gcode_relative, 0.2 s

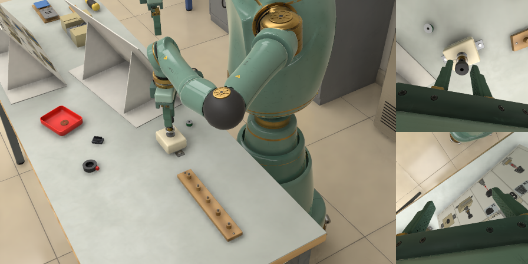R 361 -177 189, 0 0 -100, 0 100 0, 110. L 371 213 100, 0 0 -100, 27 96 0, 34. Base. Camera 450 1377 1032, -10 -75 -65, -99 16 -3

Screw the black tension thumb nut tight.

T2 G91 G1 X0.5 Y-0.2 Z0.1 A-0.2 B0.4 C24.3 S34.5
